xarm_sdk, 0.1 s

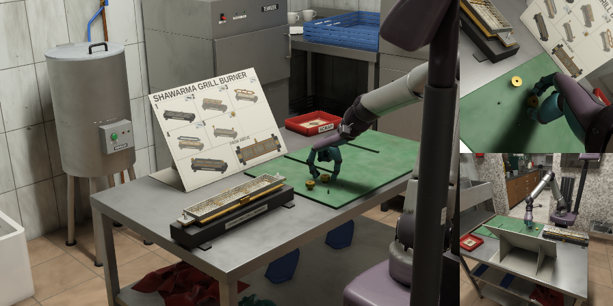R 519 -154 37, 0 0 -100, 91 41 0, 36, tips 15 21 124, 24 73 125, 6 72 125, -10 40 66, -21 39 60. Base. Camera -673 1021 751, 76 -54 -36, -59 -80 -5
arm.set_servo_cartesian([518.6, -154.5, 36.6, 179.8, 0.1, 114.2])
arm.set_gripper_position(322)
arm.move_thumb(15.0, 21.3, 124.3)
arm.move_index(23.6, 72.9, 125.4)
arm.move_middle(6.3, 72.4, 125.3)
arm.move_ring(-10.1, 40.1, 65.7)
arm.move_little(-21.1, 38.7, 59.5)
base.move(0.0, 0.0, 0.0)

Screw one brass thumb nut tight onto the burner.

arm.set_servo_cartesian([518.1, -154.4, 32.9, 179.9, 0.1, 114.2])
arm.set_gripper_position(320)
arm.move_thumb(15.3, 21.4, 124.4)
arm.move_index(23.7, 72.8, 125.5)
arm.move_middle(6.3, 72.3, 125.4)
arm.move_ring(-10.1, 40.2, 65.5)
arm.move_little(-20.8, 38.7, 59.5)
